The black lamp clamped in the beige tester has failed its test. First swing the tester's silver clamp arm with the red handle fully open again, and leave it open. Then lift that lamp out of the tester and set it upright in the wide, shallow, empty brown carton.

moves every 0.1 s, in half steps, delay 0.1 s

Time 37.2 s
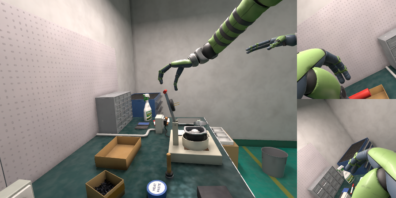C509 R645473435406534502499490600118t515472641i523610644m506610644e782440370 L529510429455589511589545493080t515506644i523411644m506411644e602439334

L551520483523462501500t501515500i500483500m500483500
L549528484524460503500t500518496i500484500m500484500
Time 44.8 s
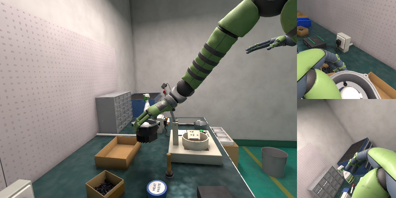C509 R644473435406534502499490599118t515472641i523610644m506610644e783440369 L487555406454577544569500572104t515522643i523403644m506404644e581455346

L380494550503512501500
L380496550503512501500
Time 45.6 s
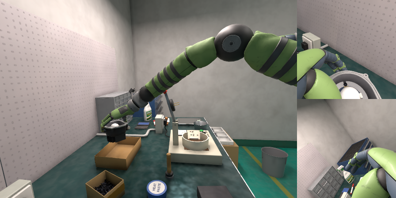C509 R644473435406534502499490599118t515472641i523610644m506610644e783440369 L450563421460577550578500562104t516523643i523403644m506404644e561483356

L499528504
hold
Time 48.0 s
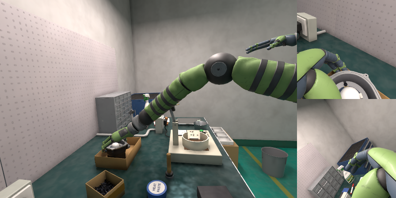C509 R644473435406534502499490599118t515472641i523610644m506610644e783440369 L449589422460576551578499562104t515523642i523403644m506404644e560497364

hold
hold
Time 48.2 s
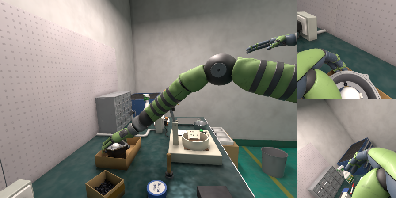C509 R644473435406534502499490599118t515472641i523610644m506610644e783440369 L449589422460576551578499562105t516524642i524403644m506404644e559497364

L502500499t501484505i499516500m500508500
Lt499500500i499500500m500500501
Lt500500498i500499500m500499500
Lt500499499i500498500m500498500
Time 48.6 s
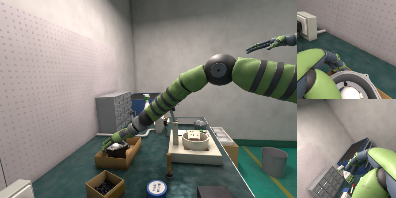C509 R644473435406534502499490599118t515472641i523610644m506610644e783440369 L449589422460576551578499562108t516525642i524401644m506403645e559497364

Lt500501498i500498500m500498499
Lt500503499i500498500m500497500
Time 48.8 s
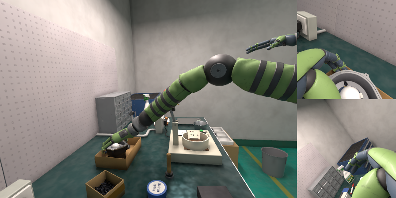C509 R644473435406534502499490600118t515472641i523610644m506610644e783440369 L449589422460576551578499562108t516524641i524400644m506402644e559498364

Lt500505500i500492500m500492500
Li500491500m500490500
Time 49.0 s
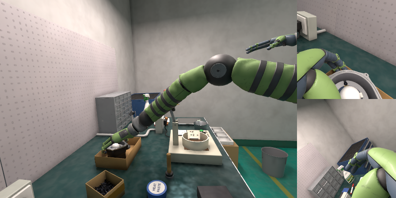C509 R644473435406534502499490600118t515472641i523610644m506610644e783440369 L449589423460576551578499562114t515527640i524398644m506399644e559498364

Lt500501501i499493500
hold
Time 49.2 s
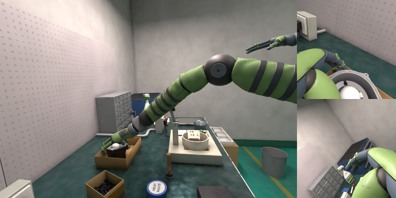C509 R644473435406534502499490599118t515472641i523610644m506610644e783440369 L449589423460576551578499562118t516529640i524391644m506392644e559498364

Lt500498501
hold
hold
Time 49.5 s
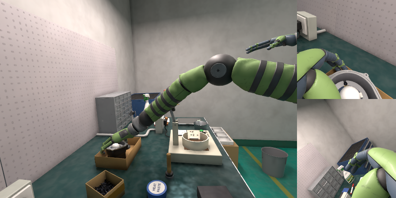C509 R644473435406534502499490599118t515472641i523610644m506610644e783440369 L449589423460576551578499562118t516528641i523391644m506391644e559497364

hold
L504488494
L512470485t499498501
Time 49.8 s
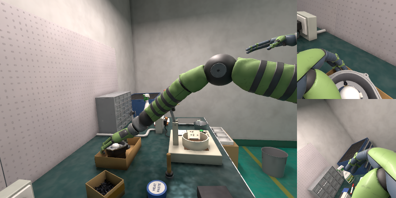C509 R644473435406534502499490599118t515472641i523610644m506610644e783440369 L449589423460576551578499562118t516528641i523391644m506391644e560497364

L520448477
L526430470
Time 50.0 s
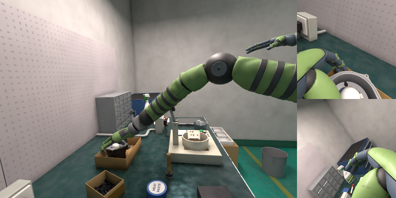C509 R644473435406534502499490600118t515472641i523610644m506610644e783440369 L450587421460576551578499562118t515526641i523391644m506391644e561492362

L530416463
L536406456t500501500
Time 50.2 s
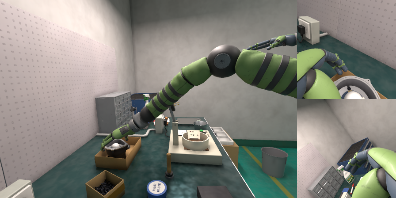C509 R644473435406534502499490599118t515472641i523610644m506610644e783440369 L452580418460576551578499562118t515526642i523391644m506391644e563485360

L541404451
L541406453
